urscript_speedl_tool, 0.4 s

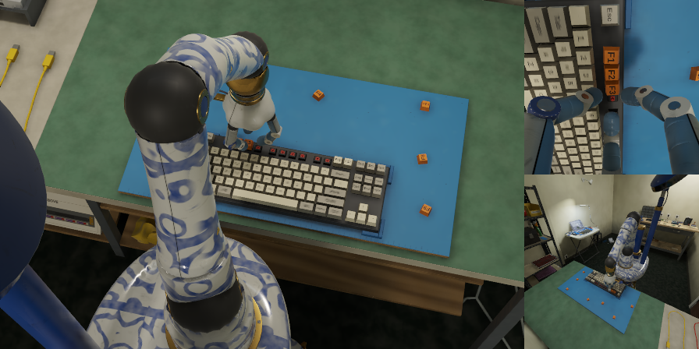R -55 1203 702, 0 100 0, 71 0 71, 23, tips 0 -20 147, 17 10 147, -16 9 146. Base. Camera 2132, -3 89 46, 100 3 0

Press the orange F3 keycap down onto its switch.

speedl(in_tool([0.011, 0.032, 0.008, 0.00, 0.00, 0.00]), a=5)
rq_move(214)
set_thumb([0.000, 0.000, 0.000])
set_index([0.000, 0.000, 0.000])
set_middle([0.000, 0.000, 0.000])
set_base([0.000, 0.000, 0.000])
